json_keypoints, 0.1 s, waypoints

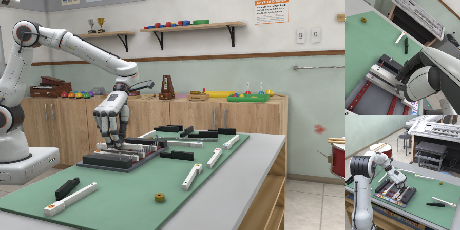R 566 -63 84, 3 -6 -100, -25 -97 5, 7, tips 22 52 176, 33 80 178, 10 80 178, -14 60 80, -31 59 73. Base. Camera 999 -1211 387, -19 97 -17, 98 18 -4
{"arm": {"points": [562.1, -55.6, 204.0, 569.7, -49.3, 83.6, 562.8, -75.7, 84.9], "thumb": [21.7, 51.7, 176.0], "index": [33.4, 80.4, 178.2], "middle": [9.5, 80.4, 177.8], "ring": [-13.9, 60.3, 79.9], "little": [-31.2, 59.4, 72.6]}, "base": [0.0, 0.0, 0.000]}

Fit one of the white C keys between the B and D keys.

{"arm": {"points": [562.0, -55.9, 196.2, 568.6, -53.2, 76.0, 563.6, -72.5, 77.0], "thumb": [23.4, 70.7, 170.0], "index": [31.5, 70.6, 174.8], "middle": [8.6, 70.7, 173.6], "ring": [-14.1, 60.6, 79.6], "little": [-30.2, 58.4, 73.2]}}
